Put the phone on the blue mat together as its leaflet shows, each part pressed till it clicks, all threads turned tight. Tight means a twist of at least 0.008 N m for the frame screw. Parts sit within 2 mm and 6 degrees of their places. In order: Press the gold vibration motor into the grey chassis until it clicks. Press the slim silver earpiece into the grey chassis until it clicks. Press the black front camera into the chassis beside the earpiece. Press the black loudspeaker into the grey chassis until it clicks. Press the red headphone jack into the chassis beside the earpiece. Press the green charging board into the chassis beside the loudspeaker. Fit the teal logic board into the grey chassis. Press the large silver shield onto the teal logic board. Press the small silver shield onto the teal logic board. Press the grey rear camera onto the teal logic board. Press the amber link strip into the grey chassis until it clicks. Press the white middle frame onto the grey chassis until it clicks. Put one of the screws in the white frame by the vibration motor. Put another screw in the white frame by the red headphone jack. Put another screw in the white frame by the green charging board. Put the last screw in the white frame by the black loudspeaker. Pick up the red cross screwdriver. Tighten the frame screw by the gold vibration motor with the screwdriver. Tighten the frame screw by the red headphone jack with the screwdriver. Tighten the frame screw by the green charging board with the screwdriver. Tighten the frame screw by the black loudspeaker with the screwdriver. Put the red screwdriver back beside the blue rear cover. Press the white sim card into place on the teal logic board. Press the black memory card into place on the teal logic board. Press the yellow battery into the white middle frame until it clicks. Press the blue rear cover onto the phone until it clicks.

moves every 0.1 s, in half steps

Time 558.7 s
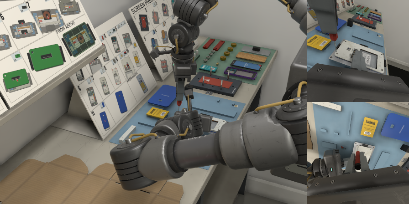C529 R532678585500600500485500599014e575576617 L547695584521542588597500477000e502655468

R500500500500390500500
R499500502500392500500
R499498502500390500500
R500498500500398500500e502498501
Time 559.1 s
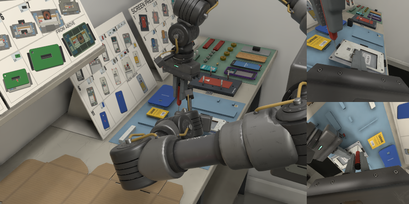C529 R532677585500600500420500560014e575575617 L547695584521542588597500477000e502655468

R500500500500434500500
R500502503500474500500
hold
hold
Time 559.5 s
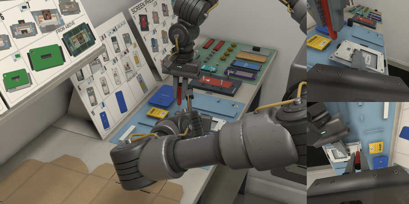C529 R532677585500600500406500534014e575576617 L547695584521542588597500477000e502655468

hold
hold
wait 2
R500502500500530500500
R498504499500560500500
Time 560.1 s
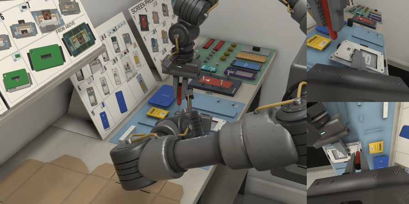C529 R532677585500600500409500540014e575576617 L547695584521542588597500477000e502655468

R499504502500574500500
R499504502500570500500
R499508502500546500500
R497512500
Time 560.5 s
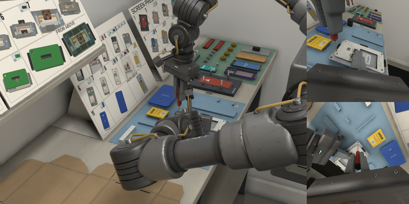C529 R532678585500600500436500577014e575579619 L547695584521542588597500477000e502655468

R500512500
R500508500
R500506500
R499504502500508500500
